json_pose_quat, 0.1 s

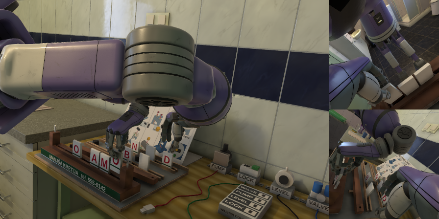R 516 -283 189, 16 26 -95, 47 83 31, 35, tips 15 22 124, 24 72 125, 6 72 125, -10 40 66. L 427 -151 133, -3 -1 -100, 100 -6 -3, 3, tips 15 -37 125, 24 -56 125, 7 -55 126, -10 -43 56. Base. Camera -95 -699 446, 79 58 -21, 61 -79 11
{"right": {"position": [0.516, -0.283, 0.189], "rotation": [0.042, 0.254, 0.954, 0.150], "gripper": 0.035, "thumb": [0.015, 0.022, 0.124], "index": [0.024, 0.072, 0.125], "middle": [0.006, 0.072, 0.125], "ring": [-0.010, 0.040, 0.066]}, "left": {"position": [0.427, -0.151, 0.133], "rotation": [0.007, -0.728, -0.685, 0.013], "gripper": 0.003, "thumb": [0.015, -0.037, 0.125], "index": [0.024, -0.056, 0.125], "middle": [0.007, -0.055, 0.126], "ring": [-0.010, -0.043, 0.056]}, "base": [0.000, 0.000, 0.000]}

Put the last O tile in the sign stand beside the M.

{"right": {"thumb": [0.015, 0.021, 0.124], "index": [0.024, 0.072, 0.126]}, "left": {"rotation": [0.005, -0.729, -0.685, 0.011], "gripper": 0.000, "thumb": [0.016, -0.054, 0.119], "index": [0.022, -0.048, 0.123], "middle": [0.005, -0.046, 0.122]}}
